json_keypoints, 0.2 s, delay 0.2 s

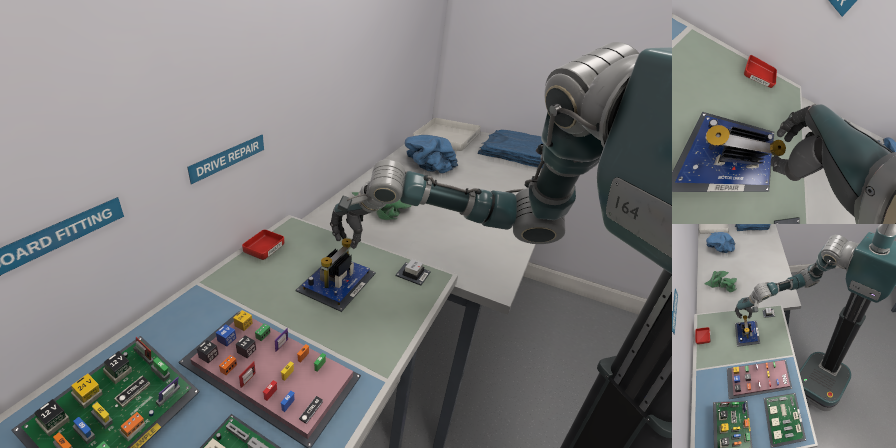R 306 -514 104, 0 0 -100, 43 -90 0, 32, tips 15 23 124, 24 70 125, 6 71 126, -10 40 66, -21 39 60. Base. Camera 542 304 681, -21 -82 -53, -97 24 1
{"arm": {"points": [306.7, -514.0, 223.6, 295.1, -491.0, 103.6, 317.4, -537.7, 103.6], "thumb": [15.2, 23.4, 124.1], "index": [23.9, 69.9, 125.1], "middle": [5.7, 70.5, 125.8], "ring": [-10.2, 40.1, 65.9], "little": [-21.2, 39.3, 59.7]}, "base": [0.0, 0.0, 0.000]}

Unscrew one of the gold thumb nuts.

{"arm": {"points": [309.8, -512.3, 222.5, 320.8, -489.5, 102.4, 295.8, -534.3, 102.6], "thumb": [15.0, 23.7, 124.2], "index": [24.0, 69.9, 125.1], "middle": [5.7, 70.6, 125.8], "ring": [-10.4, 40.2, 66.0], "little": [-21.6, 39.3, 59.0]}, "base": [-0.1, 0.1, 0.000]}
